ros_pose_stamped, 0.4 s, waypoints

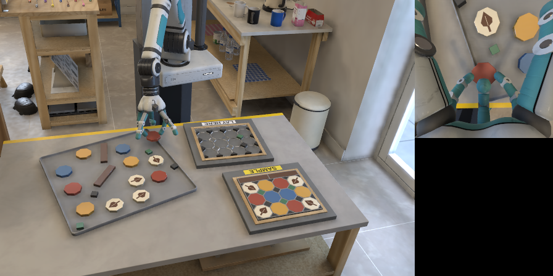R 518 -271 67, 33 -6 -94, -86 -44 -27, 98, tips 0 -119 127, 111 -36 130, 18 25 149, 12 -17 93, -31 -7 149. Base. Camera 1755 -686 969, -72 38 -58, 43 90 6
pose: {position: {x: 0.5181, y: -0.2713, z: 0.0673}, orientation: {x: -0.834, y: 0.525, z: -0.159, w: 0.062}}
gripper: {position: 0.0976}
thumb: {thumb_x: 0.0000, thumb_y: -0.1187, thumb_z: 0.1271}
index: {index_x: 0.1113, index_y: -0.0358, index_z: 0.1295}
middle: {middle_x: 0.0182, middle_y: 0.0253, middle_z: 0.1494}
ring: {ring_x: 0.0119, ring_y: -0.0167, ring_z: 0.0933}
little: {little_x: -0.0306, little_y: -0.0069, little_z: 0.1493}
base: {forward: 0.0000, left: 0.0000, turn_left: 0.000}

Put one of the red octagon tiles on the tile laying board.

pose: {position: {x: 0.5873, y: -0.1317, z: 0.0756}, orientation: {x: -0.830, y: 0.531, z: -0.161, w: 0.059}}
gripper: {position: 0.0825}
thumb: {thumb_x: 0.0000, thumb_y: -0.1184, thumb_z: 0.1273}
index: {index_x: 0.1116, index_y: -0.0359, index_z: 0.1292}
middle: {middle_x: 0.0046, middle_y: 0.0140, middle_z: 0.1428}
ring: {ring_x: 0.0118, ring_y: -0.0167, ring_z: 0.0933}
little: {little_x: -0.0152, little_y: 0.0014, little_z: 0.1425}
